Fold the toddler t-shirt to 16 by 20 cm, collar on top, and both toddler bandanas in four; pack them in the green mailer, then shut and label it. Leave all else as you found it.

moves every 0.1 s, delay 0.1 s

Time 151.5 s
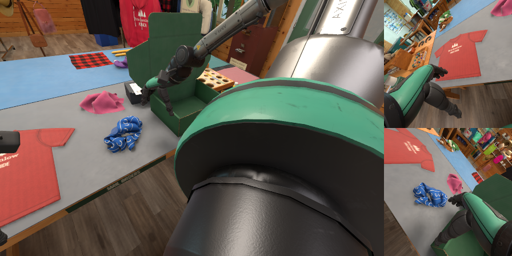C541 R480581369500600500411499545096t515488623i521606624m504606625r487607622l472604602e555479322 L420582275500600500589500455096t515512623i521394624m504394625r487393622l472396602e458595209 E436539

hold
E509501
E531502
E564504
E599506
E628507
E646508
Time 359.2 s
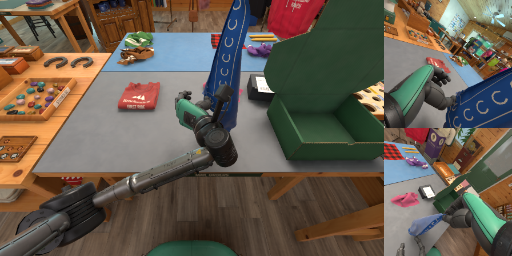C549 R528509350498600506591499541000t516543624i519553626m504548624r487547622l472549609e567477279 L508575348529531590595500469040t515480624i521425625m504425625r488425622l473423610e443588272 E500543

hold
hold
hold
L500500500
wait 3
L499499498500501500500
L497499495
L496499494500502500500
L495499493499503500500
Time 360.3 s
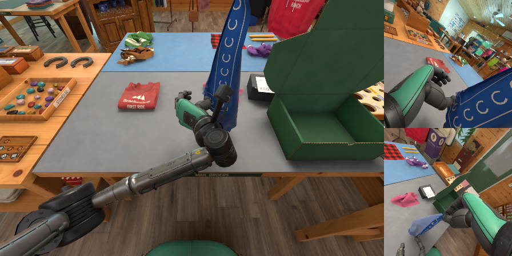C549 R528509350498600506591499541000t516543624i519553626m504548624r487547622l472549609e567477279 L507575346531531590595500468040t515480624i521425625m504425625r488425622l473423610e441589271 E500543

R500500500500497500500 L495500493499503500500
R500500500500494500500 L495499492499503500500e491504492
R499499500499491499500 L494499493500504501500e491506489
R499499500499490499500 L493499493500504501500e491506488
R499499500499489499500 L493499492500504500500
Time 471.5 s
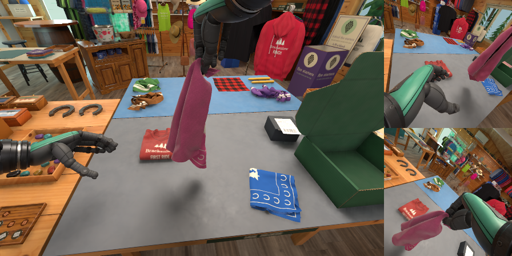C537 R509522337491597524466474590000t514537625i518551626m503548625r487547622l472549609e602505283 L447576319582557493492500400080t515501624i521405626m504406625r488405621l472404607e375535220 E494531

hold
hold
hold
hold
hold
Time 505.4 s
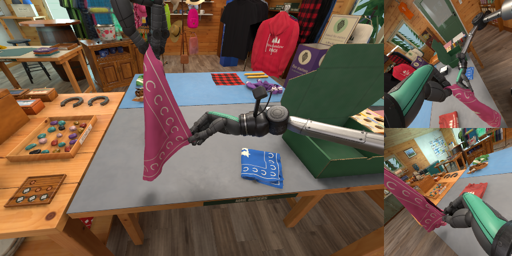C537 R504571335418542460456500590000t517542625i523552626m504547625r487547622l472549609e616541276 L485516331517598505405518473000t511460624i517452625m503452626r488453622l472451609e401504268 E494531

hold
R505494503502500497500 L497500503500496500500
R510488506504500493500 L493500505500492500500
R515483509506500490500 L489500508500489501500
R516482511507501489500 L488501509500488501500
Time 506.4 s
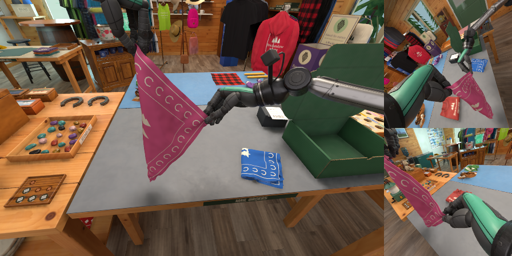C537 R517558344436572472457497590000t517542625i523552626m504546625r487547622l472549609e617529275 L476519340513599509421515441000t511460624i517451625m503453626r488453622l472451609e397502262 E494531

R508477515510500483500 L484506515500481501500
R504478515510501483500e489478510 L484508515499481501500
R500480515509502483500e486475510 L484509516499481501500
R497481515509503484500 L484510516499481501500
R496483515508504485500 L484513515499482501500
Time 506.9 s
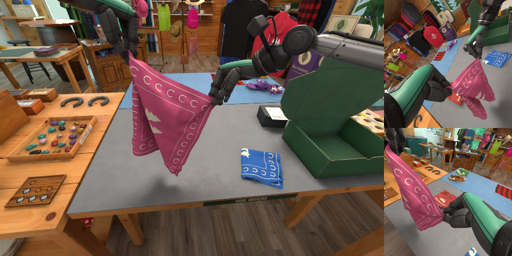C537 R519547353462592488458494591000t517542625i523552626m504546625r487547622l472549609e611518280 L466524348507599511447513416000t511460624i517451625m503453626r488453622l472451609e397499260 E494531

R496483515508504485500 L486514515499484501500
R496485514507504485500 L487516514499484501500e504494500
R496486513507504486500 L488517513499485501500
R496488512507503487500 L488516512499486501500
R496490512507503488500 L489516512499487501500
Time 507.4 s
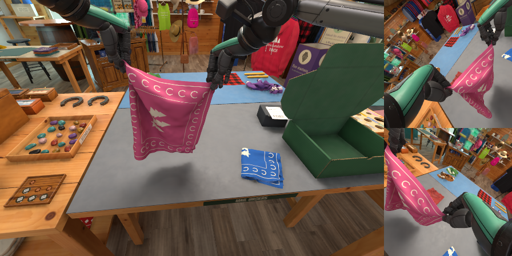C537 R518540361484599501463493592000t517542625i523552626m504546625r487547622l472549609e602509285 L460532355503599510470510405000t512460624i517451625m503453626r488453622l472451609e398497260 E494531

R496491511506503490500 L490516511499488501500
R496492509505502491500 L493514509499490501500
R498494507504502492500 L494511507499491500500
R498496504 L497506504500495500500
hold
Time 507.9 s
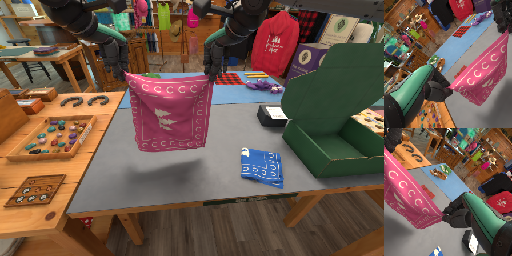C537 R518537365497600508465491593000t517542625i523552626m504546625r487547622l472549609e595504287 L457537359502600509484509402000t512460624i517451625m503454626r488453622l472451609e400497262 E494531

R500500500
hold
hold
hold
hold
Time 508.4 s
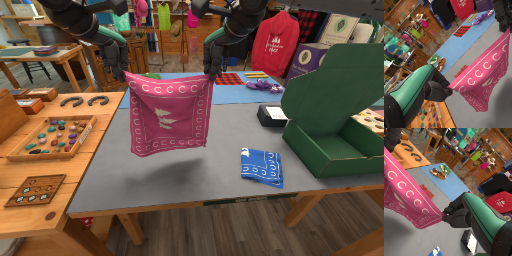C537 R518537365497600508465491593000t517542625i523552626m504546625r487547622l472549609e595504287 L457537359501600509484509402000t512460624i517451625m503454626r488453622l472451609e400497262 E494531

E507505
E518513
E526519
E523516
hold
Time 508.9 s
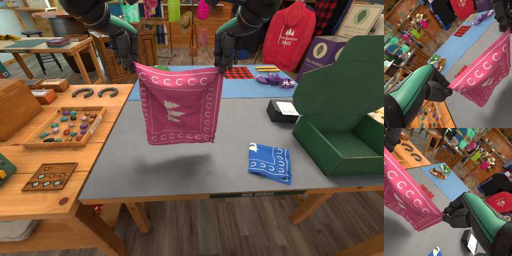C541 R530536364497600509473491596000t517542625i523552626m504546625r487547622l472549609e600503280 L468536363502600509475509404000t512460624i517451625m503454626r488453622l472451609e404496272 E499535

hold
hold
hold
hold
hold
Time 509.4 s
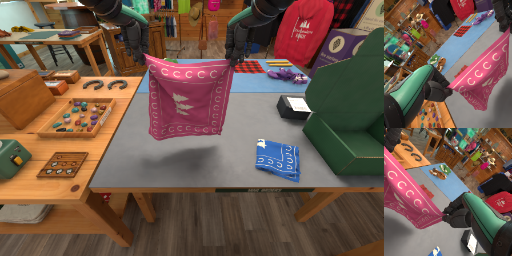C542 R531536364497600509475491596000t517542625i523552626m504546625r487547622l472549609e601503279 L470536364502600509474509404000t512460624i517451625m503454626r488453622l472451609e404496273 E500535

hold
hold
hold
hold
hold
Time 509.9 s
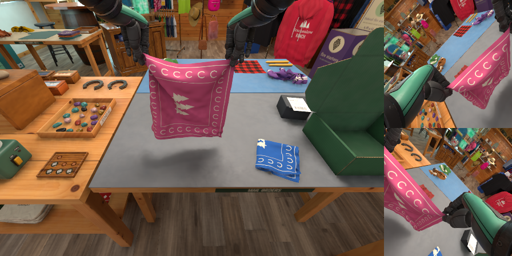C542 R531536364497600509475491596000t517542625i523552626m504546625r487547622l472549609e601503279 L470536364502600509474509404000t512460624i517451625m503454626r488453622l472451609e404496273 E500535

hold
hold
hold
hold
hold
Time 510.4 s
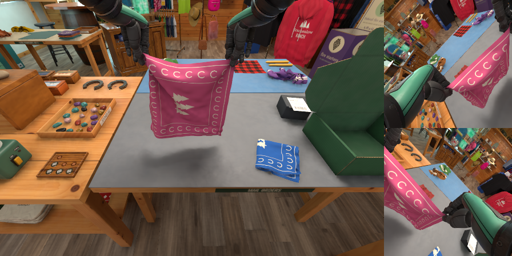C542 R531536364497600509475491596000t517542625i523552626m504546625r487547622l472549609e601503279 L470536364502600509474509404000t512460624i517451625m503454626r488453622l472451609e404496273 E500535

hold
hold
hold
hold
hold
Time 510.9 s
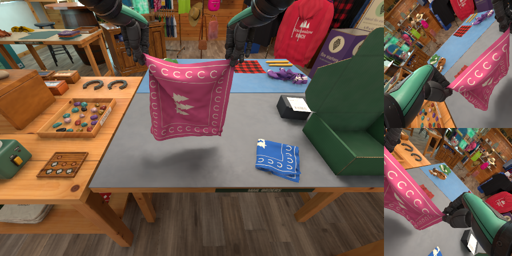C542 R531536364497600509475491596000t517542625i523552626m504546625r487547622l472549609e601503279 L470536364502600509474509404000t512460624i517451625m503454626r488453622l472451609e404496273 E500535

hold
hold
hold
hold
hold
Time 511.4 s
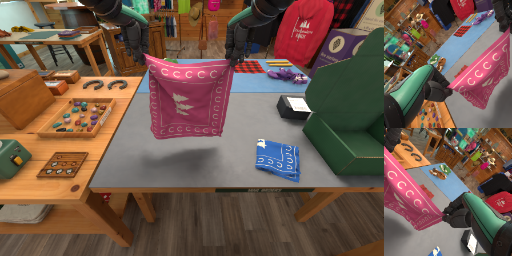C542 R531536364497600509475491596000t517542625i523552626m504546625r487547622l472549609e601503279 L470536364502600509474509404000t512460624i517451625m503454626r488453622l472451609e404496273 E500535

hold
hold
hold
hold
hold
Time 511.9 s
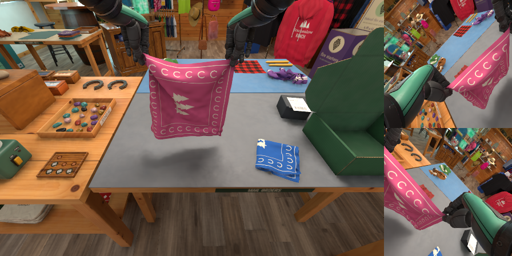C542 R531536364497600509475491596000t517542625i523552626m504546625r487547622l472549609e601503279 L470536364502600509474509404000t512460624i517451625m503454626r488453622l472451609e404496273 E500535

hold
hold
hold
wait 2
R501502503 L499503503500500502500
R502505506499500499500 L498506506499500503500
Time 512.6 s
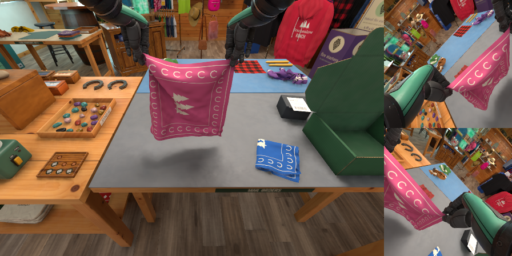C542 R531536364497600509475491596000t517542625i523552626m504546625r487547622l472549609e601503279 L470536364502600509474509404000t512460624i517451625m503454626r488453622l472451609e405496274 E500535

R503508510497500499500 L498509510499501505500
R503508511497500499500t501521491 L498511512499501506500e511498508
R503509513497500499500 L498512513499501507500
R503509513497500499500 L498512512499501507500
R504509512 L497512512499501506500
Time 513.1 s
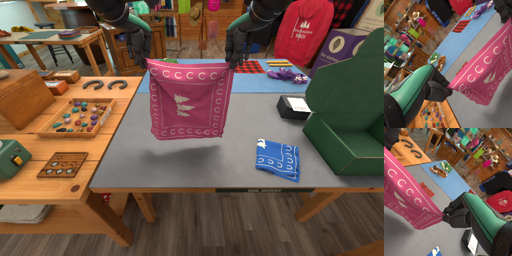C541 R533541370499600503474497597000t517542625i523552626m504546625r487547622l472549609e597505282 L469542370492599507471504404000t512460624i517451625m503454625r488453622l472451609e410496278 E500535

R503509511498500500500 L497512512499502506500
R503507510498500500500 L497510510499501505500
R502506508498500499500 L499508507500501505500
R501503505 L499503504
hold
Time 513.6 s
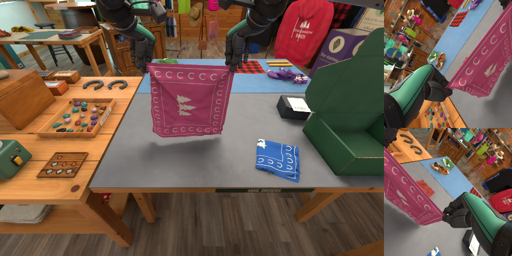C542 R534544374500600500474500597000t517542625i523552626m504546625r487547622l472549609e594507285 L467547374483598506469500405000t512460624i517451625m503454625r488453622l472451609e414497282 E500535

hold
hold
L500500500
hold
hold
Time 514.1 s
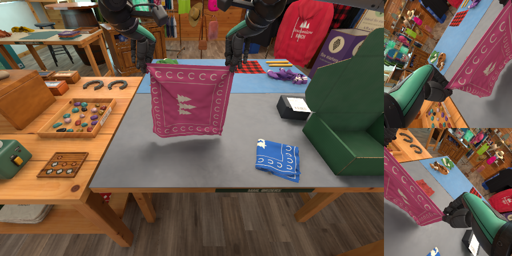C541 R534544374500600500474500597000t517542625i523552626m504546625r487547622l472549609e594507285 L467547375483598506469501405000t512460624i517451625m503454625r488453622l472451609e414497282 E500535

hold
hold
hold
hold
hold
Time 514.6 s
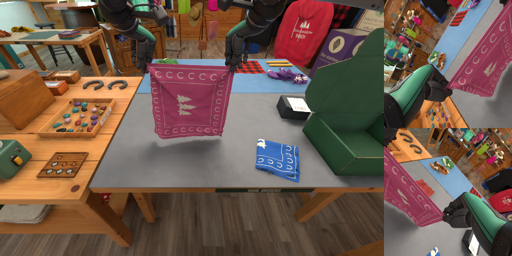C541 R534544374500600500474500597000t517542625i523552626m504546625r487547622l472549609e594507285 L467547375483598506469501405000t512460624i517451625m503454625r488453622l472451609e414497282 E500535

hold
hold
hold
hold
hold
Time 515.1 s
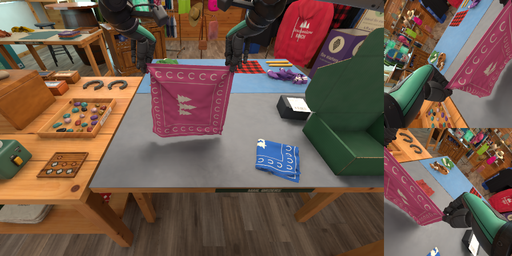C541 R534544374500600500474500597000t517542625i523552626m504546625r487547622l472549609e594507285 L467547375483598506469501405000t512460624i517451625m503454625r488453622l472451609e414497282 E500535

hold
hold
hold
hold
hold
